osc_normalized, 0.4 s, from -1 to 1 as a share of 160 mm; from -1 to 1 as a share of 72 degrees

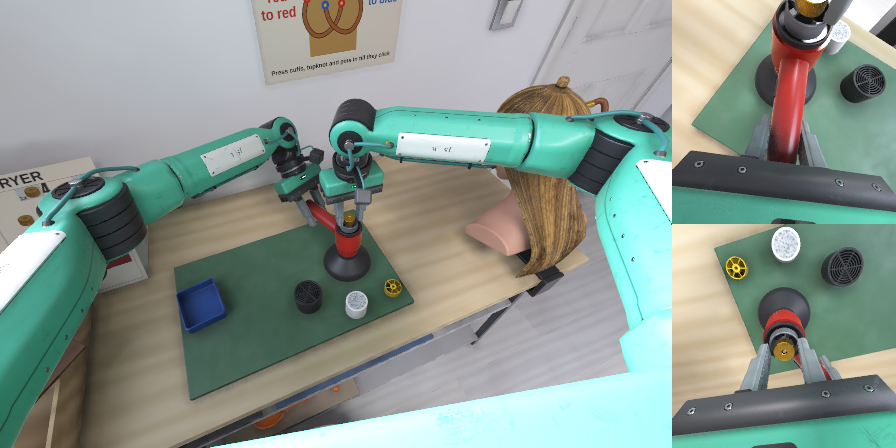R 559 -106 183, -1 0 -100, -18 98 0, 33. L 638 -44 105, -46 -35 -82, -61 79 1, 31. Base. Head -9 49. Camera 134 -12 668, 64 -10 -76, -15 -99 0

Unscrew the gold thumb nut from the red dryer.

[0.002, 0.000, 0.000, -0.004, -0.001, -0.655, 0.74, 0.000, 0.000, 0.000, 0.000, 0.000, 0.000, 1.00, 0.000, 0.000, 0.000, 0.000, 0.000]
